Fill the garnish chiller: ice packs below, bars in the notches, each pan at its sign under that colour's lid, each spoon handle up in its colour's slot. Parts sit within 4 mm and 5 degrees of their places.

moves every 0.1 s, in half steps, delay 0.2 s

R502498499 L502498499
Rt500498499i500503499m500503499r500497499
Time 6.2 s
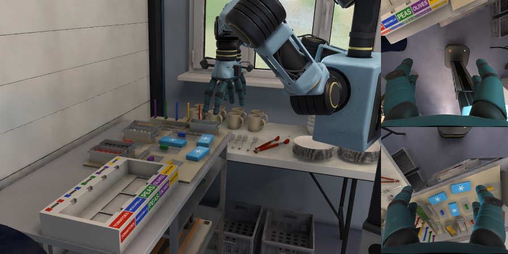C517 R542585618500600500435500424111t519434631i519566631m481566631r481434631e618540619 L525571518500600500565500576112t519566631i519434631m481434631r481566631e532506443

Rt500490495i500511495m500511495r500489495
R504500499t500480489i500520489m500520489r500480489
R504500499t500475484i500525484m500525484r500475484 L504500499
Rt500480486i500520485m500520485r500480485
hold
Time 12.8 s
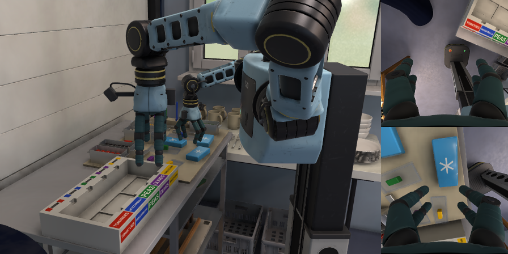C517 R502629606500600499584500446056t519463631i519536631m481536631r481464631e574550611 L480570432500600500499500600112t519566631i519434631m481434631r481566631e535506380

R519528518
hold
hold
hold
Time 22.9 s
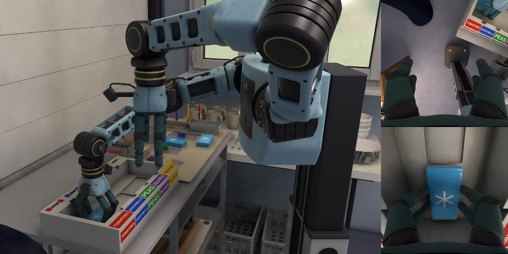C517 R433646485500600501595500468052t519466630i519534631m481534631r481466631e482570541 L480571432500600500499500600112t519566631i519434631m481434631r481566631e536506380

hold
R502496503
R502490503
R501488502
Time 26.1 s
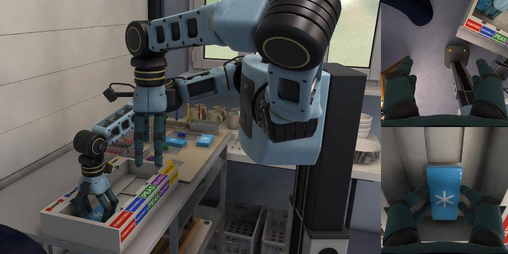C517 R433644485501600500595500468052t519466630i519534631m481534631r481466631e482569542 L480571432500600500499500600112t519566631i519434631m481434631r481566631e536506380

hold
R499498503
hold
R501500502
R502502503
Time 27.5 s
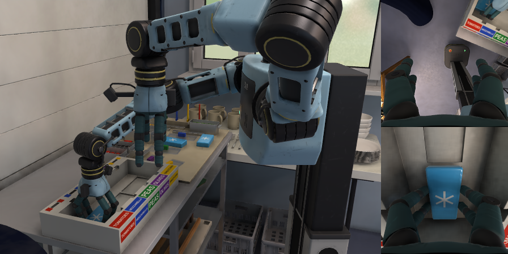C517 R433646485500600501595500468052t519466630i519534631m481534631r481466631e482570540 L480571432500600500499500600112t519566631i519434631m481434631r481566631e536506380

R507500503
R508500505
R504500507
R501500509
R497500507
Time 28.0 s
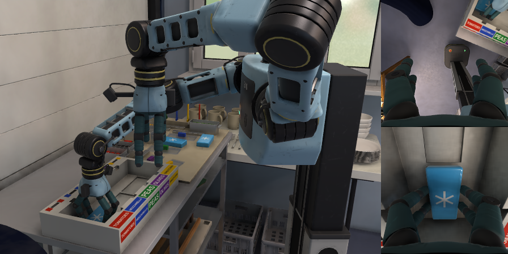C517 R434646485501600501595500468052t519466630i519534631m481534631r481466631e482570541 L480571432500600500499500600112t519566631i519434631m481434631r481566631e536506380

R496502505
R497502499
R499502496
R504500495
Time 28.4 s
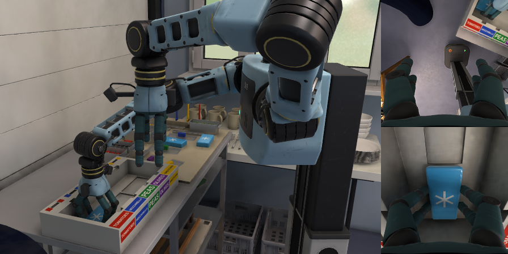C517 R433646486501600501595500468052t519466630i519534631m481534631r481466631e482570541 L481571432500600500499500600112t519566631i519434631m481434631r481566631e536506380

R506500498
R506502501
R503502505
R503504505
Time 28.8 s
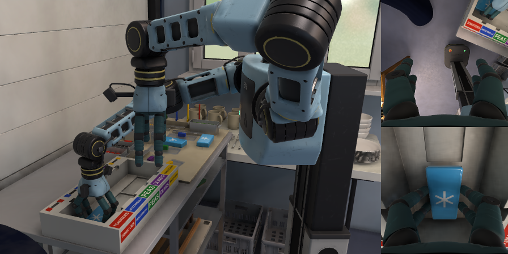C517 R433646485501600501595500468052t519466630i519534631m481534631r481466631e482570540 L480571432500600500499500600112t519566631i519434631m481434631r481566631e536506380

hold
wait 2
R503498505
R503490505
R502486503
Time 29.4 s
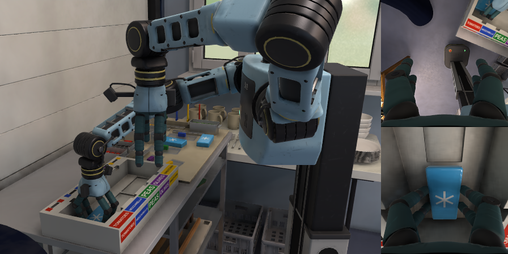C517 R433646485501600501595500468052t519466630i519534631m481534631r481466631e482570540 L480571432500600500499500600112t519566631i519434631m481434631r481566631e536506380

R502486503
hold
hold
hold
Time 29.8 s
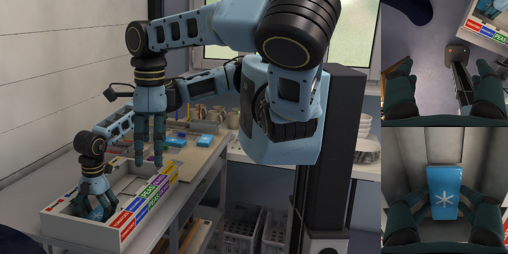C517 R433645486501600500595500468052t519466630i519534631m481534631r481466631e482569542 L480571432500600500499500600112t519566631i519434631m481434631r481566631e536506380

R501496502
hold
hold
R503498501
R503498501498502501500
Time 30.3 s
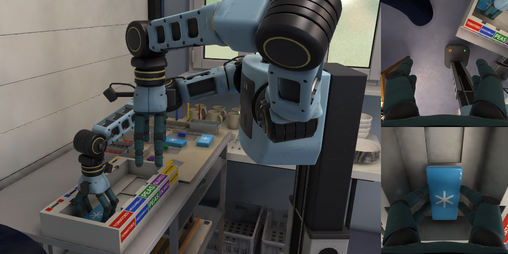C517 R433644486501600500595500468052t519466630i519534631m481534631r481466631e482569542 L480571432500600500499500600112t519566631i519434631m481434631r481566631e536506380

hold
R504502502
R504508502
R504514502
R504514502
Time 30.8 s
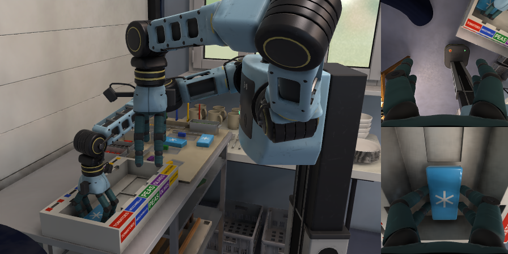C517 R433644485500600500594500467052t519466630i519534631m481534631r481466631e482569542 L480571432500600500499500600112t519566631i519434631m481434631r481566631e536506380

hold
hold
R502504503
hold
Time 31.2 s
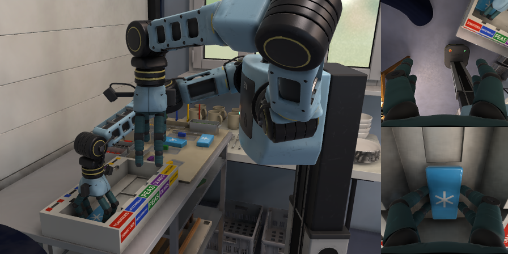C517 R433646485500600500594500467052t519466630i519534631m481534631r481466631e482570541 L480571432500600500499500600112t519566631i519434631m481434631r481566631e536506380

hold
R503502501
R504500499497498499500
R506500501
R505500504
R503500508
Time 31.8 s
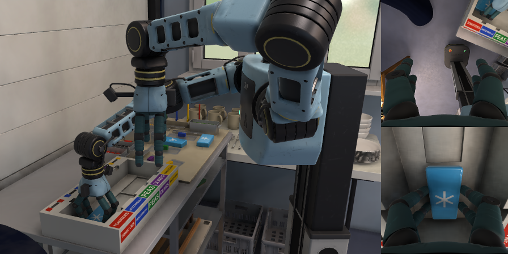C517 R434646485500600500595500467052t519466630i519534631m481534631r481466631e482570541 L480571432500600500499500600112t519566631i519434631m481434631r481566631e536506380

R501500509
R499500506
R497500502
R497502499
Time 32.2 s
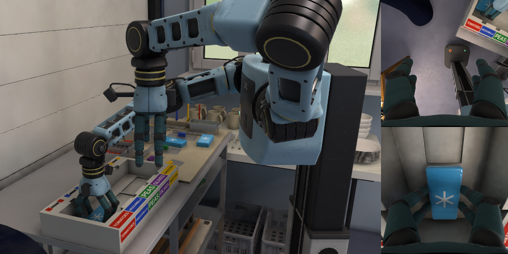C517 R434646486500600500595500468052t519466630i519534631m481534631r481466631e482570542 L481571432500600500499500600112t519566631i519434631m481434631r481566631e536506380

R499502496
R504500495
R506500498
R506502501
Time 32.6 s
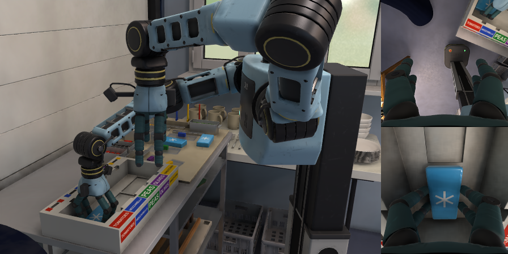C517 R433646485501600500595499468052t519466630i519534631m481534631r481466631e482570541 L480571432500600500499500600112t519566631i519434631m481434631r481566631e536506380

R503502505
R502504506
hold
hold
hold
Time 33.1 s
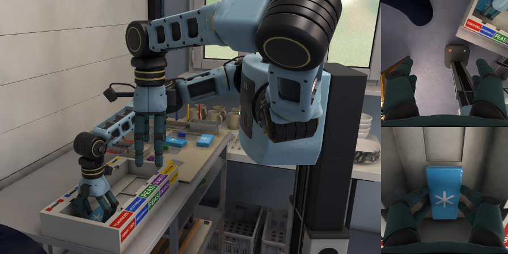C517 R433646485501600500595500468052t519466630i519534631m481534631r481466631e482570541 L480571432500600500499500600112t519566631i519434631m481434631r481566631e536506380

R502496503
R502490503
R502486503
R502486503
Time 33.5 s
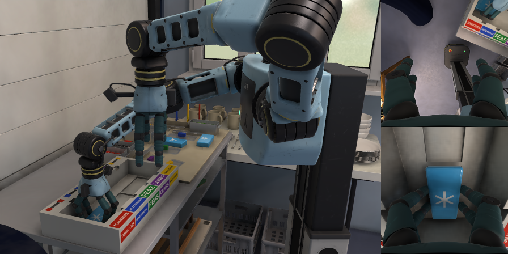C517 R433646485501600500595499468052t519466630i519534631m481534631r481466631e482570541 L480571432500600500499500600112t519566631i519434631m481434631r481566631e536506380

hold
hold
hold
hold
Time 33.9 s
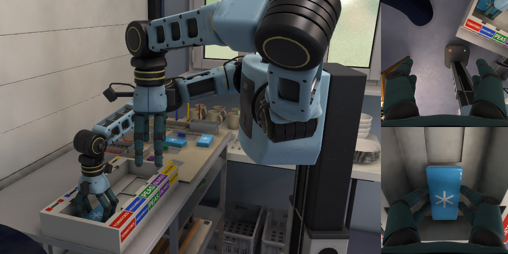C517 R433644485501600499595499468052t519466630i519534631m481534631r481466631e482569542 L480571432500600500499500600112t519566631i519434631m481434631r481566631e536506380

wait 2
R502500503
R504508502
R504516502
R504514502
hold
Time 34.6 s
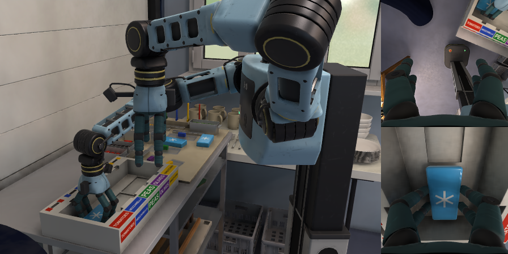C517 R433645486501600499595499468052t519466630i519534631m481534631r481466631e482569542 L480571432500600500499500600112t519566631i519434631m481434631r481566631e536506380

R502506503
hold
hold
hold
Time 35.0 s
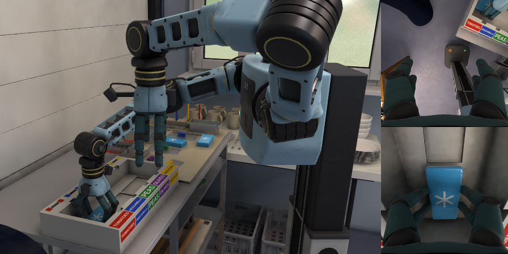C517 R433646485500600500595499468052t519466630i519534631m481534631r481466631e482570541 L481571432500600500499500600112t519566631i519434631m481434631r481566631e536506380

R503502501497502499500
R504500499
R506500501
R507500503
R504500507
R503500508
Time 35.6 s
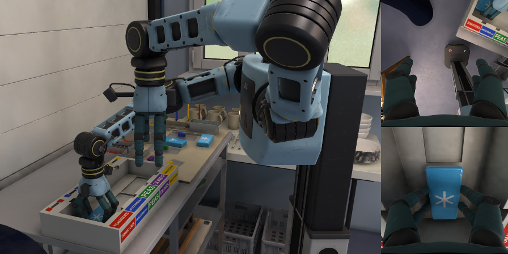C517 R434646485501600500595499467052t519466630i519534631m481534631r481466631e482570541 L480571432500600500499500600112t519566631i519434631m481434631r481566631e536506380

R499500506
R497502502
R497502499
R499502496
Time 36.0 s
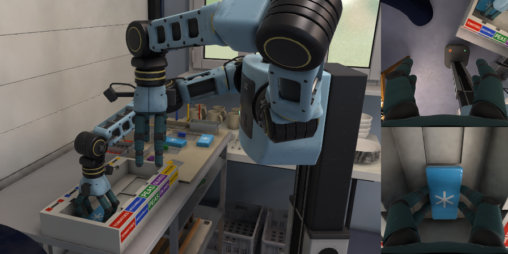C517 R434646486501600500594499467052t519466630i519534631m481534631r481466631e482570542 L481571432500600500499500600112t519566631i519434631m481434631r481566631e536506380

R502500496
R505500497
R506502501
R505502504
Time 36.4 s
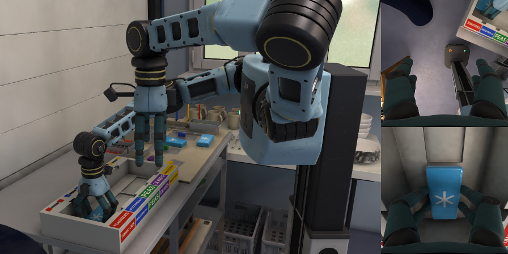C517 R433646485501600500594499467052t519466630i519534631m481534631r481466631e482570541 L480571432500600500499500600112t519566631i519434631m481434631r481566631e536506380

R503504505
hold
hold
hold
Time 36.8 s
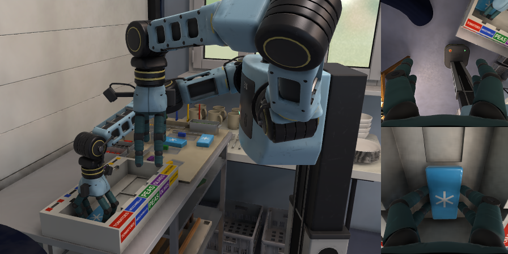C517 R433646485501600500595499467052t519466630i519534631m481534631r481466631e482570541 L480571432500600500499500600112t519566631i519434631m481434631r481566631e536506380

R502498503
R502490503
R502486503
R502486503
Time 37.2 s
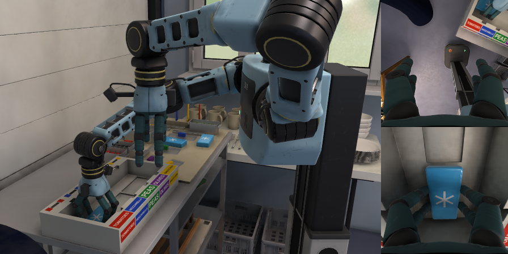C517 R433646485501600500595499467052t519466630i519534631m481534631r481466631e482570541 L480571432500600500499500600112t519566631i519434631m481434631r481566631e536506380

hold
R504492502
hold
hold
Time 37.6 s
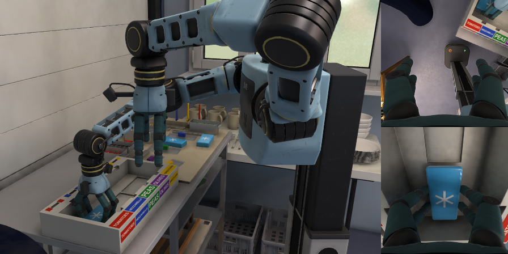C517 R433644486501600499594499467052t519466630i519534631m481534631r481466631e482569542 L480571432500600500499500600112t519566631i519434631m481434631r481566631e536506380

hold
R501498502
R501502502
R503508501
R503516501
R504514502
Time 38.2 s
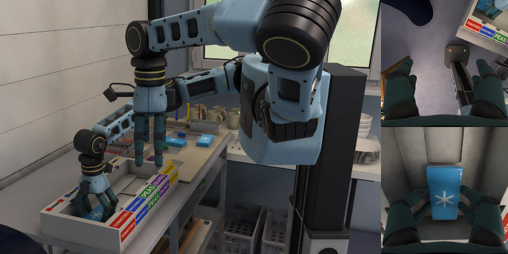C517 R433644486501600499594499467052t519466630i519534631m481534631r481466631e482569542 L480571432500600500499500600112t519566631i519434631m481434631r481566631e536506380

R504510502
hold
hold
hold
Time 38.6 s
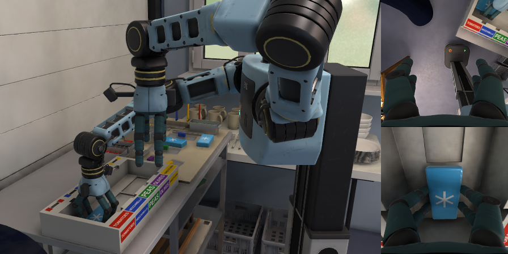C517 R433646485501600499594499467052t519466630i519534631m481534631r481466631e482570541 L481571432500600500499500600112t519566631i519434631m481434631r481566631e536506380

R503502501
R504500499497500499500
R506500501
R506500506
R504500507
R501500509
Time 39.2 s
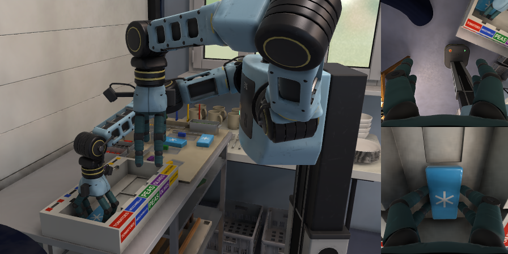C517 R434646485501600499595499467052t519466630i519534631m481534631r481466631e482570541 L480571432500600500499500600112t519566631i519434631m481434631r481566631e536506380

R499500506
R495502503
R497502499
R499502496
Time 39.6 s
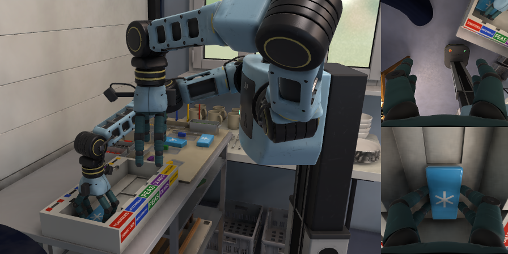C517 R433646486501600499595499467052t519466630i519534631m481534631r481466631e482570542 L481571432500600500499500600112t519566631i519434631m481434631r481566631e536506380

R502500496
R505500497
R506502501
R505502504
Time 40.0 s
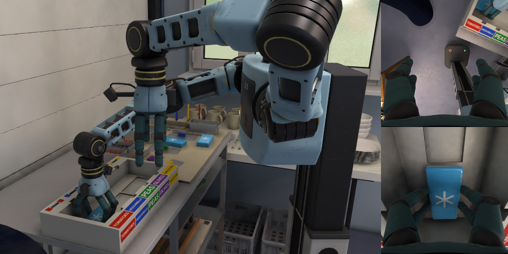C517 R433646485501600499595499467052t519466630i519534631m481534631r481466631e482570541 L480571432500600500499500600112t519566631i519434631m481434631r481566631e536506380

R503504505
hold
hold
hold
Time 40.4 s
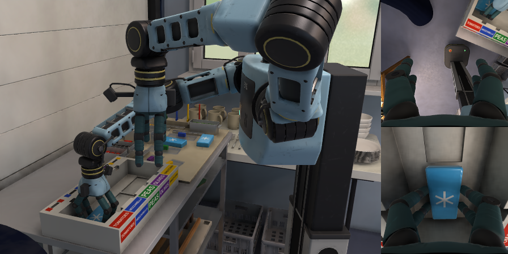C517 R433646485501600499595499468052t519466630i519534631m481534631r481466631e482570541 L480571432500600500499500600112t519566631i519434631m481434631r481566631e536506380

R502498503
R502490503
R502486503
R502486503
R504488502
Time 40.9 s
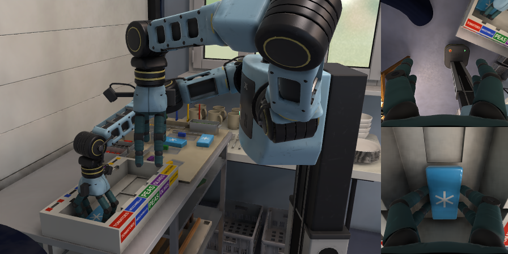C517 R433646486501600499595499467052t519466630i519534631m481534631r481466631e482570541 L480571432500600500499500600112t519566631i519434631m481434631r481566631e536506380

hold
hold
hold
hold
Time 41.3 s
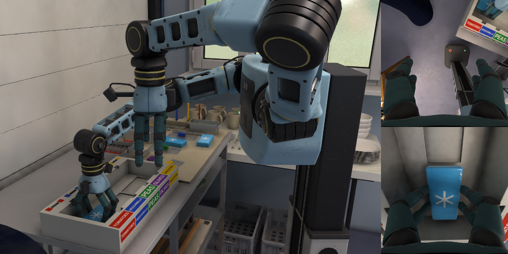C517 R433644486501600499595499467052t519466630i519534631m481534631r481466631e482569543 L480571432500600500499500600112t519566631i519434631m481434631r481566631e536506380

R501498497
R498498494
R500500493
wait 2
R503502501
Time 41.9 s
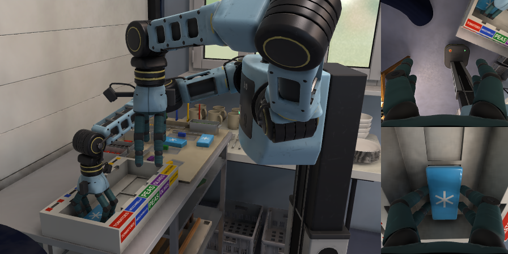C517 R433644485501600498595498467052t519466630i519534631m481534631r481466631e482569541 L480571432500600500499500600112t519566631i519434631m481434631r481566631e536506380

R503508501
R504514502
R502514503
Rt500513499i500477494m500477494
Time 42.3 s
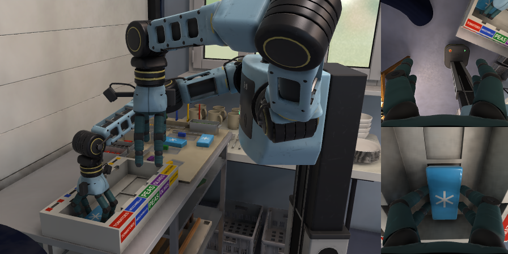C517 R433645484501600498594498467052t519466630i519534631m481534631r481466631e482570541 L480571432500600500499500600112t519566631i519434631m481434631r481566631e536506380

R501502502
hold
hold
Rt500510498i500483496m500483496r500517496
